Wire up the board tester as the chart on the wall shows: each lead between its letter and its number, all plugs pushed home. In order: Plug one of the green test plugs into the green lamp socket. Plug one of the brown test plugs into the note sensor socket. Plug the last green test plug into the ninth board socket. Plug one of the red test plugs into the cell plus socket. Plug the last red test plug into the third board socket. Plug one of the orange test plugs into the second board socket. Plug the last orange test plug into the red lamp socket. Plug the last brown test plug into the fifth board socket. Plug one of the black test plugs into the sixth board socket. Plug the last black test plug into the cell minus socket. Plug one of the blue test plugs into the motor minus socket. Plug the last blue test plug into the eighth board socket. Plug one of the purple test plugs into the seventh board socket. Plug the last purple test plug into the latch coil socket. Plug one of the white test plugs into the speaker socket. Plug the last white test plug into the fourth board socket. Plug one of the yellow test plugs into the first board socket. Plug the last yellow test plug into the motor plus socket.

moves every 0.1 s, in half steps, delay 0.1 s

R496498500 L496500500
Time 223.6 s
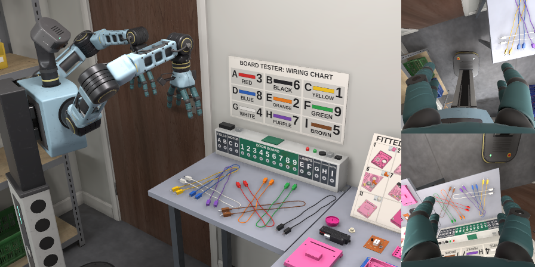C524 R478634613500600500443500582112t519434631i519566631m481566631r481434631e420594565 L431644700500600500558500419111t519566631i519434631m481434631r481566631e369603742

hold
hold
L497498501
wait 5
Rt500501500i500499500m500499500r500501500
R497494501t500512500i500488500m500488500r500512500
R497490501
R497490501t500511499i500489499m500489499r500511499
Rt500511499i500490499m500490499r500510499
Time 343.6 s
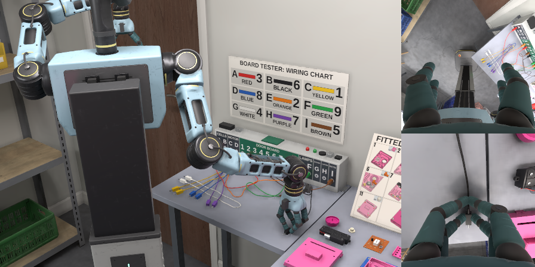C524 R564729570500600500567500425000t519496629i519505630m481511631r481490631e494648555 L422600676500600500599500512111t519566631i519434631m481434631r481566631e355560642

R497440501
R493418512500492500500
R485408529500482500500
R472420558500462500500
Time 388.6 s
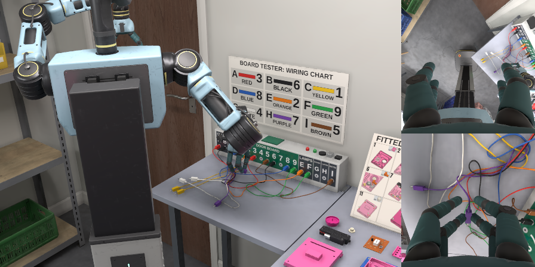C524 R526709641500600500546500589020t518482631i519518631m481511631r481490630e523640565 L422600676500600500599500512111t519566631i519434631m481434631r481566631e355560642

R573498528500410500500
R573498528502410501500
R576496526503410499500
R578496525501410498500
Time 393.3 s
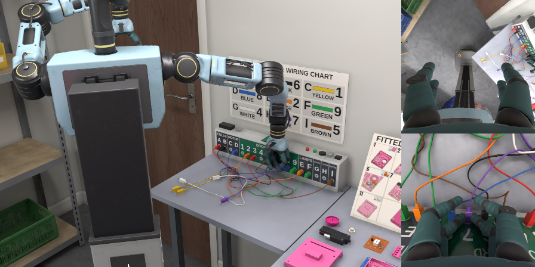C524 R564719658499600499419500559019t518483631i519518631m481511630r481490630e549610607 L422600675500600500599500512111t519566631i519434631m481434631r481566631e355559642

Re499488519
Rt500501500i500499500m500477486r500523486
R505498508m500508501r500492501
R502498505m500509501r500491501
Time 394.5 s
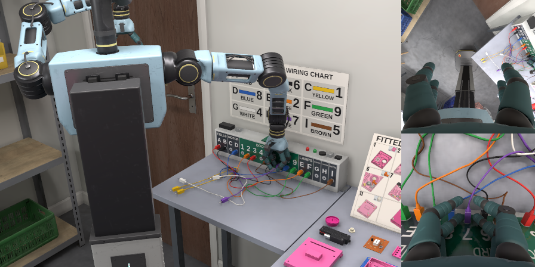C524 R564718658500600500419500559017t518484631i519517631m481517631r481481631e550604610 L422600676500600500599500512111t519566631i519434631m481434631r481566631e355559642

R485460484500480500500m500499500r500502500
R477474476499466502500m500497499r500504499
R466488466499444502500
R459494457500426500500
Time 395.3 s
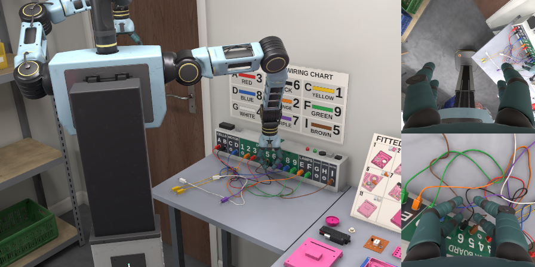C524 R554711648500600500400500506016t518484631i519517631m481517631r481483631e550590608 L422600676500600500599500512111t519566631i519434631m481434631r481566631e355559642

R446498452500408500500
R443500453500406500500
R442500456499408502500
R439500458497406501500
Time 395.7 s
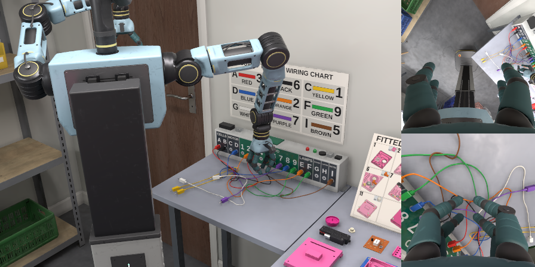C524 R545711640500600500412500452016t518484631i519517631m481517631r481484631e550587606 L422600676500600500599500512111t519566631i519434631m481434631r481566631e355560642

R438498460500408500500
R438498460500408500500
R436498461500408500500
R433500462500406500500
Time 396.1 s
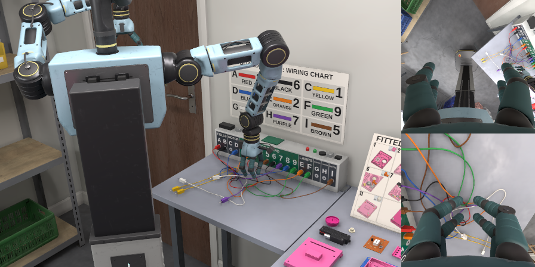C524 R535711633500600500451500413016t518484631i519517631m481517631r481484631e550586607 L422600676500600500599500512111t519566631i519434631m481434631r481566631e355560642

R431498463500406500500
R431498463500406500500
R429498462500408500500
R429500462500410500500
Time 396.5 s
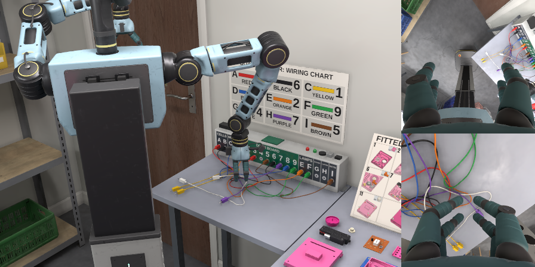C524 R524711627501600500505500400016t518484631i519517631m481517631r481484631e550587607 L422600676500600500599500512111t519566631i519434631m481434631r481566631e355560642

R434502466500420500500
R442506472500432500500
R458508480500454500500
R475508486499472502500
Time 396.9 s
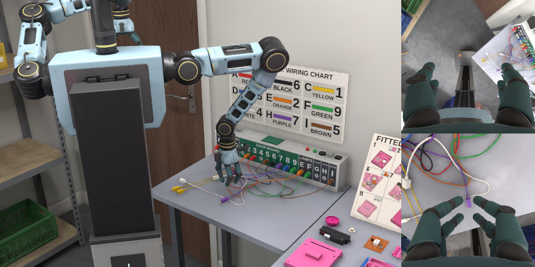C524 R513711621501600500552500415016t518484631i519517631m481517631r481484631e550592608 L422600676500600500599500512111t519566631i519434631m481434631r481566631e355560642

hold
hold
hold
hold
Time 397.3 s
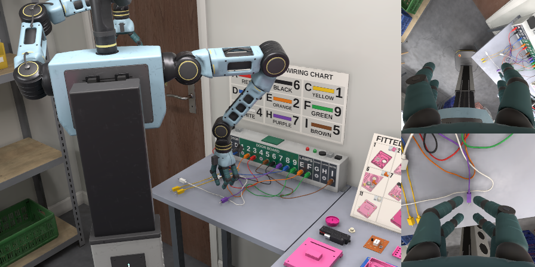C524 R510713620500600500562500422016t518484631i519517631m481517631r481484631e551594608 L422600676500600500599500512111t519566631i519434631m481434631r481566631e355560642

R501506498
R504516501
R511534504
R516550508
R514560508501498498500
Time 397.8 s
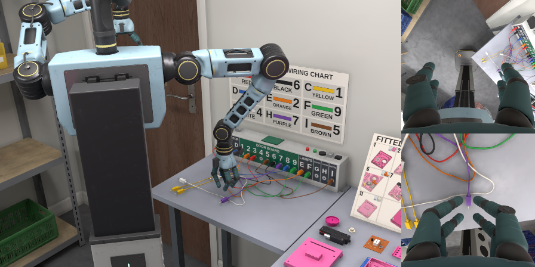C524 R511716620500600499562500422016t518484631i519517631m481517631r481484631e551596607 L422600676500600500599500512111t519566631i519434631m481434631r481566631e355560642

R511562506
R506552502
R502540501
R498524499
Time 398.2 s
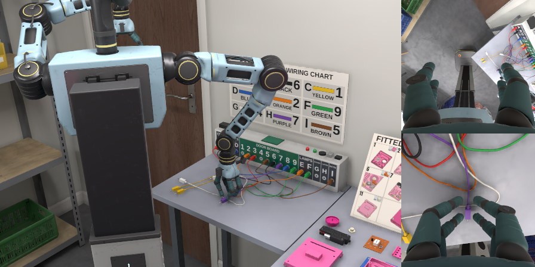C524 R513727622501600499563499422016t518484631i519517631m481517631r481484631e550606606 L422600676500600500599500512111t519566631i519434631m481434631r481566631e355560642

R496514499502500501500
hold
R499500497
hold
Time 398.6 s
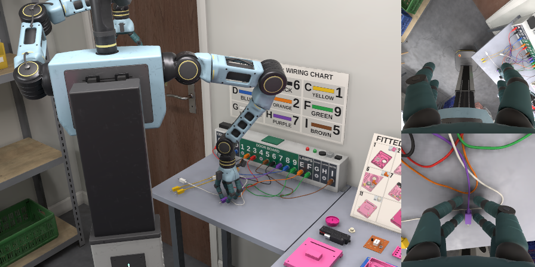C524 R513729622500600500563500422016t518484631i519517631m481517631r481484631e549609606 L422600676500600500599500512111t519566631i519434631m481434631r481566631e355560642

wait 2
Rt500504500i500495500m500495500r500505500
hold
Rt500504500m500495500r500505500
Rt500504500i500495500m500495500r500505500
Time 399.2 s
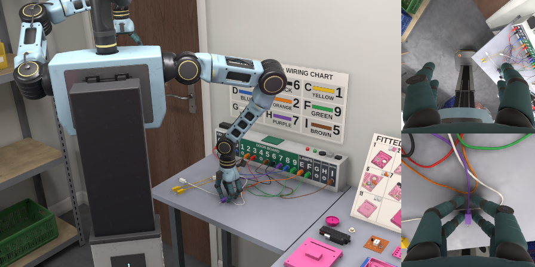C524 R513729622500600500563500422011t518487631i519514631m481514631r481487631e549609606 L422600676500600500599500512111t519566631i519434631m481434631r481566631e355560642

Rt500504500i500495500m500500499r500500499
Rt500504500i500495500m500500499r500500499
Rt500504500i500495500
Rt500505500i500495500
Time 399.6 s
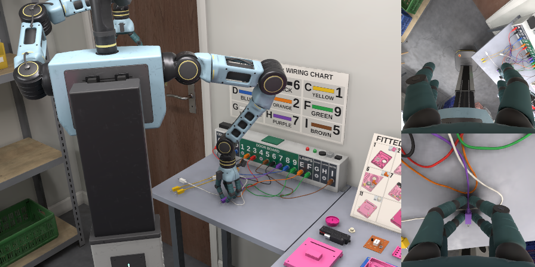C524 R513729622500600500563500422001t518491631i519509631m481514631r481487631e549609606 L422600676500600500599500512111t519566631i519434631m481434631r481566631e355560642

Rt500505500i500494500
Rt500502499i500497499
Rt500514493i500480490m500482493r500518493
Rt500524485i500466476m500467481r500533481
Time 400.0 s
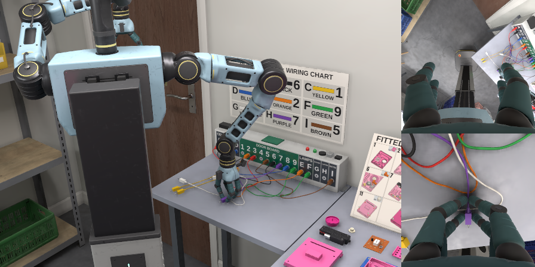C524 R513729622500600500563500422000t518492633i519508633m481514631r481487631e549608606 L422600676500600500599500512111t519566631i519434631m481434631r481566631e355560642

Rt500531479i500458465m500460471r500540470
hold
hold
Rt500527481i500461467
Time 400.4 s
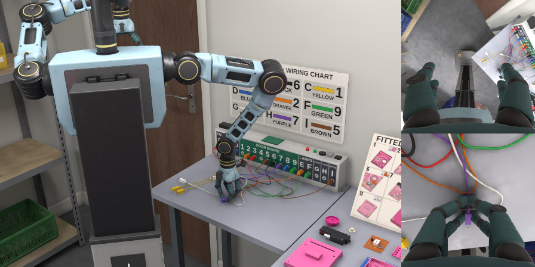C524 R513729622500600500563500422000t518495630i519505631m481511630r481489630e549609606 L422600676500600500599500512111t519566631i519434631m481434631r481566631e355560642

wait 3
R499492497
R499482497
R499456497
R501432498500504500500
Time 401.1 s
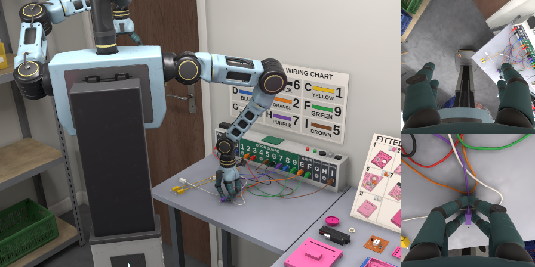C524 R513728622500600500563500422000t519495630i519505631m481511630r481489630e550608606 L422600676500600500599500512111t519566631i519434631m481434631r481566631e355560642

R511414498500512500500
R527410497500526500500
R552428494500546500500
R573450493500566500500
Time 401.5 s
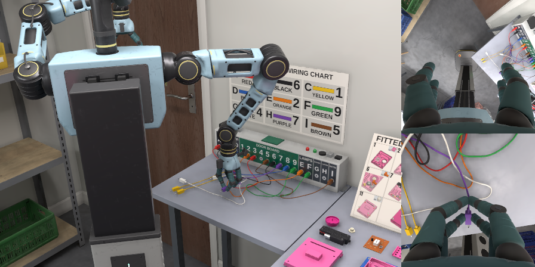C524 R515715622500600500558500419000t519495630i519505631m481511630r481489630e551594608 L422600676500600500599500512111t519566631i519434631m481434631r481566631e355560642

R591474492498582499500
R600488491498590499500
R602496490498594499500
R600498489500594500500
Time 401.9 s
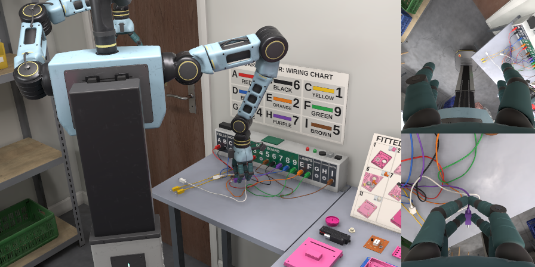C524 R529709621500600500518500402000t519495630i519505631m481511630r481489630e549581608 L422600676500600500599500512111t519566631i519434631m481434631r481566631e355560642

R596498489500594500500e497486503
R591498492501590498500e495492518
R572498491501574498500e492494531
R556498493501556498500e486496554
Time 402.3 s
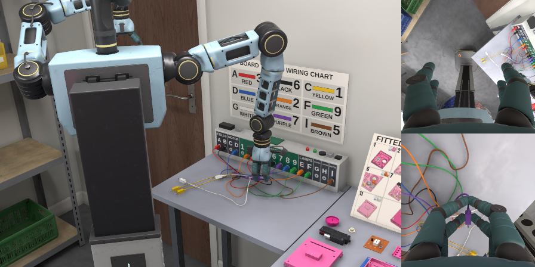C524 R546709620500600499463499407000t519495630i519505631m481511630r481489630e548578609 L422600676500600500599500512111t519566631i519434631m481434631r481566631e355559642

R544496497501544498500e476500581
R535498498499538497500
R535500498498540499500
R547500494500556500500e476524570
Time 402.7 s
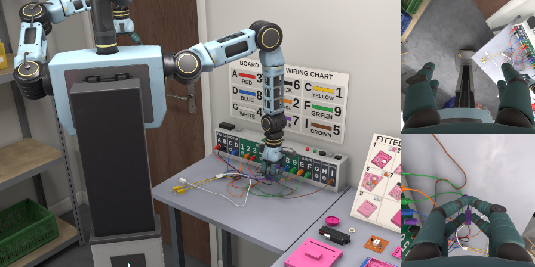C524 R556709619501600500436500423000t519495630i519505631m481511630r481489630e545578620 L422600676500600500599500512111t519566631i519434631m481434631r481566631e355560642

R564500494500574500500e483528549
R577498495500588500500e495532524
R582498497500594500500e502528507
R582498499500596500500e508530497
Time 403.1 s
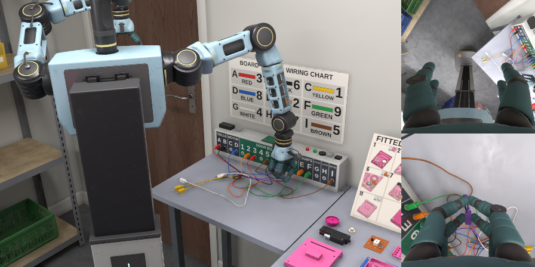C524 R566709619500600500412500453000t519495630i519505631m481511630r481489630e542582629 L422600676500600500599500512111t519566631i519434631m481434631r481566631e355559642

R583498501501596498500e511530487
R581498505499594497500e513532483
R581498505499594497500e516534476
R576498508501592498500e518536470
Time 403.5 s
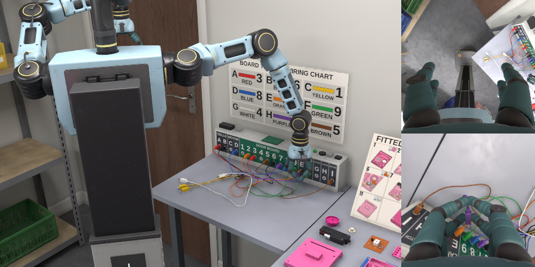C524 R580709620500600500400500507000t518495630i519505631m481511630r481489630e544587628 L422600676500600500599500512111t519566631i519434631m481434631r481566631e355559642

R570500507501586498500e523536457
R555512506500568500500e524540443
R540526502500550500500e526544426 Le506506502
R523536502501530498500e523552417
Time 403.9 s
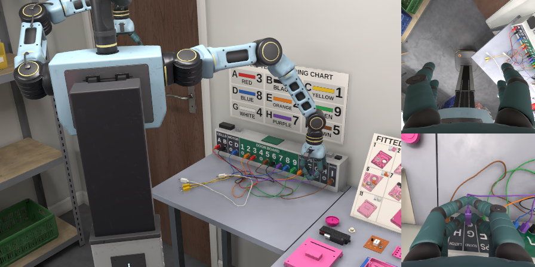C524 R592710622499600499416500554000t518495630i519505631m481511630r481489630e547593622 L422600676500600500599500512111t519566631i519434631m481434631r481566631e355560642

R511536504503514499500e519554400
R510532502501504496500e511558397
R509524499e503554420
R506518496500500496500
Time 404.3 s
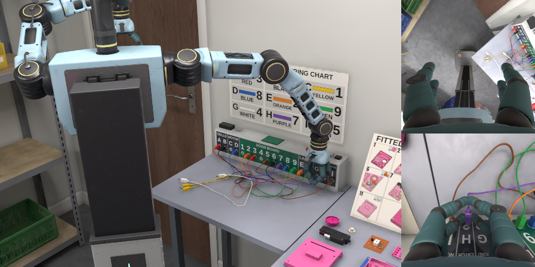C524 R595716623498600500424499565000t518495630i519505631m481511630r481489630e550602606 L422600676500600500599500512111t519566631i519434631m481434631r481566631e355560642

hold
hold
hold
hold
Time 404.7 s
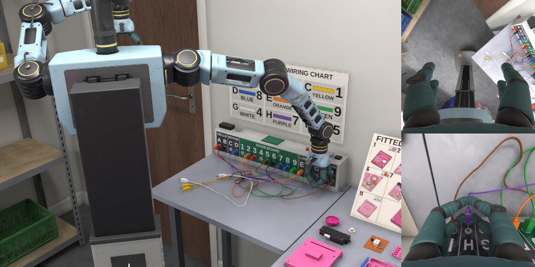C524 R597719623500600499424500565000t518495630i519505631m481511630r481489630e550607600 L422600676500600500599500512111t519566631i519434631m481434631r481566631e355560642

hold
hold
hold
hold
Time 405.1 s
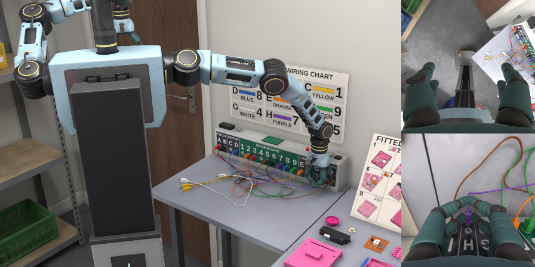C524 R597719623500600500424500565000t518495630i519505631m481511630r481489630e550607600 L422600676500600500599500512111t519566631i519434631m481434631r481566631e355560642

R495494496
hold
hold
hold
